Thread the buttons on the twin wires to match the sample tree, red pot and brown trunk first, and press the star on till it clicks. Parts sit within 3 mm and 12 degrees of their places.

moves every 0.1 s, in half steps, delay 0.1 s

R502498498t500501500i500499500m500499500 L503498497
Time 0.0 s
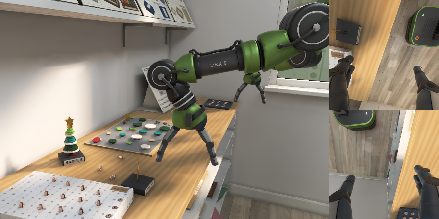C515 R620581606500600500401500515126t500425646i512574647m488574647e648516536 L520580420500600500599500485126t500575645i512426647m488426647e583494411

R497496497500498502500 L502498498500500502500
R490494494500494502500 L499498496t500499500i500501500m500501500
R475488489501484506500t500502501i500498501m500498501 L495500495501500506500t500497501i500502501m500502501
R459482482504474509500t500508503i500494502m500494502 L490500492502498510500t500493503i500505502m500505502
R443474474503466512500t500503500i500499500m500499500 L483500489503498516500t500497501i500502501m500502501
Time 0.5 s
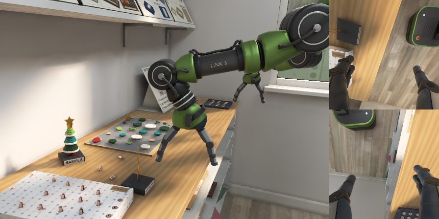C515 R619580606499600500401499512126t500426646i512572647m488572647e648516535 L519580420499600500599501485126t500574646i512427647m488427647e583494410

R433470466500458510500t500512503i500491502m500491502 L479500486502496520500t500492503i500507502m500507502
R426468463496454509500t500499498i500500499m500500499 L474498483503496524500t500499498i500502499m500502499
R425468459492452508500t500500498i500499498m500499498 L469494480505494530500t500501499i500499499m500499499
R427468457491452506500t500498497i500500498m500500498 L469490478505494532500t500495501i500504501m500504501
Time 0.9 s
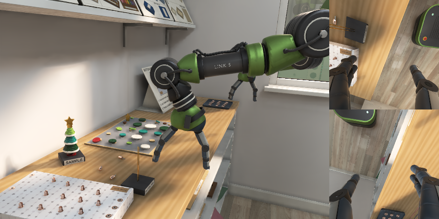C515 R608576601493600500401493491114t500435648i512566649m488566649e648517532 L515580419489599501598511487118t500567648i512433648m488433648e586497409

R428468454491452506500t500502499i500498499m500498499 L470486476504494536500t500500499i500501499m500501499
R430468452493450508500t500504500i500496500m500496500 L472480475504494536500t500499498i500502499m500502499
R433470449495450507500t500505500i500495500m500495500 L476476475504496536500i500500498m500500498
R435470447496450509500t500505500i500495500m500495500 L480468474504496536500t500498499i500502499m500502499
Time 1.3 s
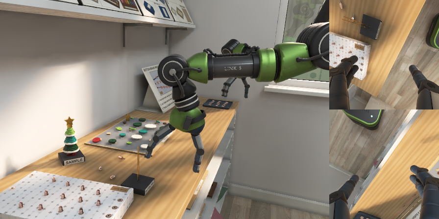C515 R596571594491599493407489465113t500435646i512565647m488565647e645517530 L510579415471596503595529490115t500567647i512434648m488434648e594504406

R438470444496450509500t500504500i500496500m500496500 L483464471503494534500t500496500i500504500m500504500
R440470444497450507500t500505500i500495500m500495500 L487460470502494534500t500495500i500505500m500505500
R444472443497450507500t500502500i500499500m500499500 L490456472502494534500t500495500i500505500m500505500
R446474440499450504500t500512501i500491501m500491501 L496450472502494534500t500495500i500504500m500504500
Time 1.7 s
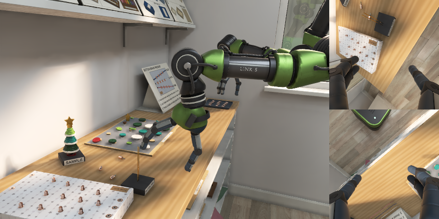C515 R585566586490599488421485440102t500441646i512559647m488559647e644517527 L506573411453588504588547494109t500563646i512437647m488437647e603509404

R448474440499450506500t500504500i500496500m500496500 L500446471502494534500t500497500i500501500m500501500
R452474439499450504500t500504500i500496500m500496500 L504440470502494534500t500489501i500508501m500508501
R454474439499450506500t500501499i500497499m500497499 L508438470502494534500t500496500i500504500m500504500
R455474436499450504500t500504500i500496500m500496500 L514434470502494534500t500496500i500504500m500504500
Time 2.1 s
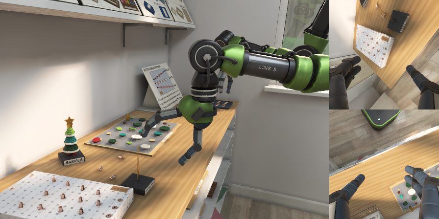C515 R577562576491598485441483421089t500447646i512553647m488553647e643517524 L505565406437578502578563497099t500557646i512442647m488442647e612514402

R457476436501450504500t500504500i500496500m500496500 L518430471501494533500t500499499i500503499m500503499
R461476435501450504500t500505500i500495500m500495500 L523426472501494533500t500497500i500504500m500504500
R463476434503450503500t500504500 L525422472499494533500t500496500i500504500m500504500
R465478434503450503500t500504500i500495500m500495500 L530420471499494533500t500496500i500505500m500505500
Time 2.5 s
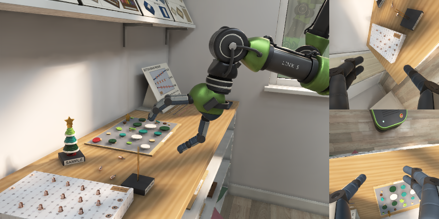C515 R569558566494598483466482408080t500451646i512549647m488549647e643518521 L506553402424565501565576500088t500552646i512447647m488447647e623517401

R467478436503450503500i500498500m500498500 L535418472499494531500t500496500
R469478435503450503500t500512499i500491500m500491500 L541416472501494531500t500496500i500505500m500505500
R471478435505450503500t500503500i500496500m500496500 L545414474499494531500t500495500i500504500m500504500
R473480434505450503500t500504500i500495500m500495500 L550412475499494531500t500486499i500511500m500511500
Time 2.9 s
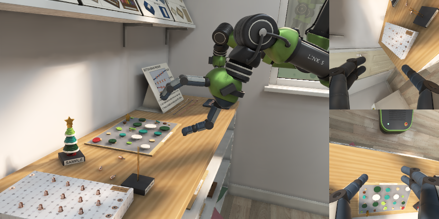C515 R564555555497599483493483402070t500457646i512544647m488544647e643518518 L511540397414551498551586501079t500548646i512452647m488452647e633520400

R475480434507450503500t500502500 L552408476498494529500t500497500i500504500m500504500
R477480433507450505500t500512498i500492499m500492499 L556408477498494529500t500499500i500501500m500501500
R479480433507450505500t500504500i500495500m500495500 L561406478498494529500t500499500i500501500m500501500
R479482433507450505500t500503500i500495500m500495500 L563406480498494527500t500496500i500502500m500502500
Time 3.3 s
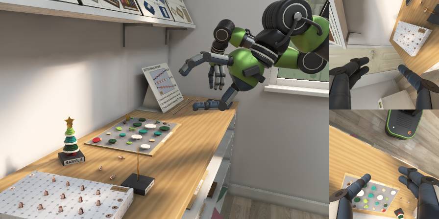C515 R559552545500599487521487403058t500464645i512538647m488538647e643518515 L519525393407536495536593502065t500541646i512459647m488459647e645521400

R481482433509450504500t500501500i500499500m500499500 L567408481498494527500t500488498i500509499m500509499
R483482432511450504500t500511498i500492499m500492499 L564414484499496525500t500498500i500505500m500505500
R485484434511450504500t500502500i500498500m500498500 L560424485498496521500t500494500i500505500m500505500
R488484435511452504500t500509498i500492499m500492499 L553436488498496517500t500503501i500501500m500501500
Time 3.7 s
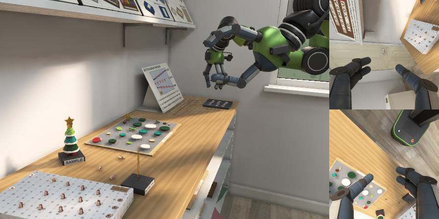C515 R556549534501600492548492412047t500469645i512533646m488533646e645519512 L529511390403522491522597502052t500533645i512464646m488464646e656521401

R489486439509456504500t500499502i500497501m500497501 L545448490499496513500t500501500i500501500m500501500
R491488451509464504500t500503500i500497500m500497500 L534464495500498508500
R494490464507474503500t500509498i500493499m500493499 L524476497499498506500t500501500
R497494478502484502500t500499500i500499500m500499500 L516486498
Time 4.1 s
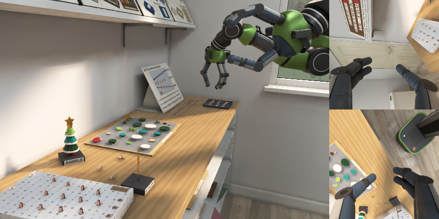C515 R554547524501600499568498427037t500474645i512528646m488528646e647519510 L536501388402515489514599502053t500535645i512465646m488465646e662520402

Rt500496501
R501498496500496500500 L504496499
hold
hold
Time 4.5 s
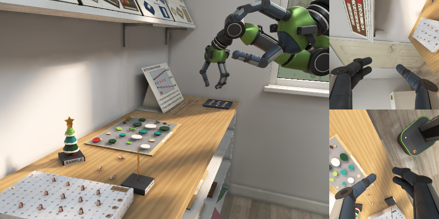C515 R553546522500600500573500432036t500473645i512526646m488526646e647519510 L538499388401513489513599501053t500535645i512465646m488465646e664520402

hold
hold
R504500499
R504498499 L506498501
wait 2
R504498501
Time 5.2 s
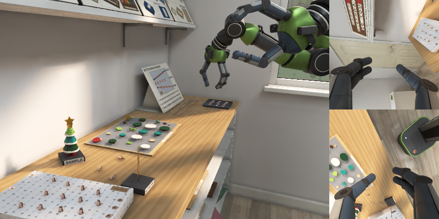C515 R553546521500600500573500432037t500472645i512526646m488526646e647519510 L538500388401513489513599501053t500535645i512465646m488465646e664520402

hold
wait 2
B503499501
B512495505
R500500500 B524490510
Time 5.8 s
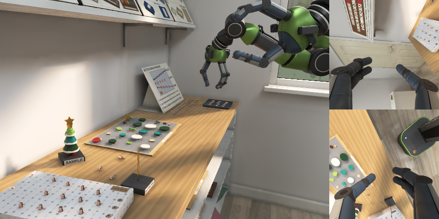C515 R553546522500600500574500432037t500472645i512526646m488526646e647519510 L538499388401513489513599501053t500535645i512465646m488465646e664520403

B535486515
B544483519
B551481521
B554479522
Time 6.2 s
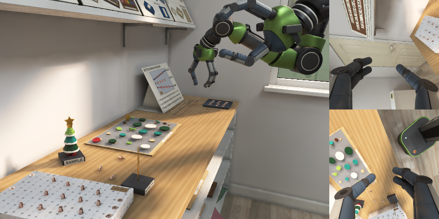C515 R538546523500600500576500435037t500472645i512526646m488526646e632519516 L529499389402513485513599502053t500535645i512465646m488465646e653520409

B553479523
B549481522
L510496497 B544484519
B535486515
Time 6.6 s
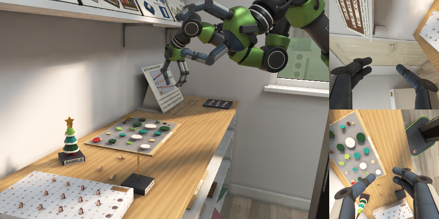C515 R511547527501600500580500441037t500472645i512526646m488526646e607519525 L510500392403513478513599503053t500535645i512465646m488465646e635520420

B525490511
B513495505
hold
hold
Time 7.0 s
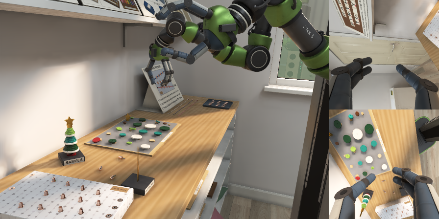C515 R498547527501600500582499443037t500472645i512526646m488526646e594519528 L502500393404513475513599503053t500535645i512465646m488465646e626519425

hold
hold
hold
hold
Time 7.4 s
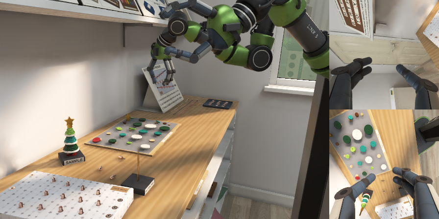C515 R500546526500600500582500443037t500472645i512526646m488526646e594519528 L504499392404513475512599503053t500535645i512465646m488465646e625520424

hold
hold
hold
hold
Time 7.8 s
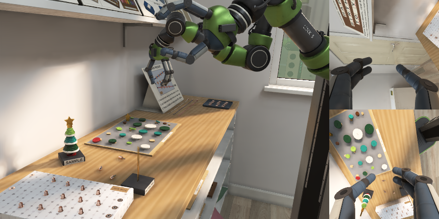C515 R498546527500600500582500443037t500472645i512526646m488526646e594519528 L502500393404513475513599503053t500535645i512465646m488465646e625520424

hold
hold
R498502500
R492508501
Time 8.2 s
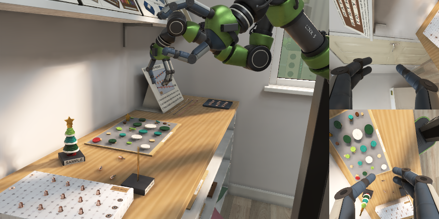C515 R499546527500600500582500443037t500472645i512526646m488526646e594519528 L503499392404513475513599503053t500535645i512465646m488465646e625520424

R482516501
R458536501
R436554501
R418568500
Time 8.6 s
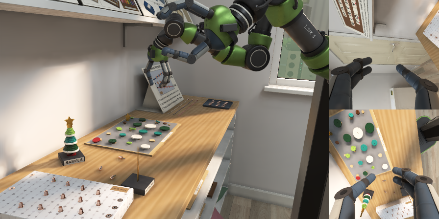C515 R495550527501600500582500443037t500472645i512526646m488526646e590518528 L503499392404513475513599503053t500535645i512465646m488465646e626520424

R414570503
R428558502
R450542502
R474522502
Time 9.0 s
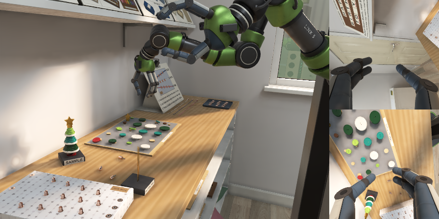C515 R483560527501600500582499443037t500472645i512526646m488526646e582516527 L503500392404513475513599503053t500535645i512465646m488465646e625520424

hold
hold
hold
hold
